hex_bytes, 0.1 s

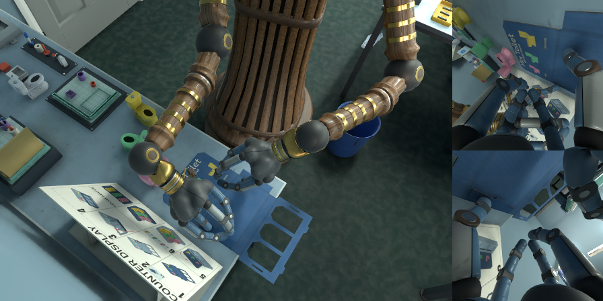R 18 900 244, 68 58 -44, 49 -81 -32, 101, tips 0 -106 180, 15 0 179, 0 15 179, -15 0 179. L 10 906 398, -79 59 -14, 59 80 10, 97, tips 0 102 181, 15 0 179, 0 -15 179, -15 0 179. Camera 1007, 2 88 47, 100 -2 0

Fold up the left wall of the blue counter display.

801812801800800800766800800800800800800800800800800800800800800800800800800763800800800800800800800800800800800800
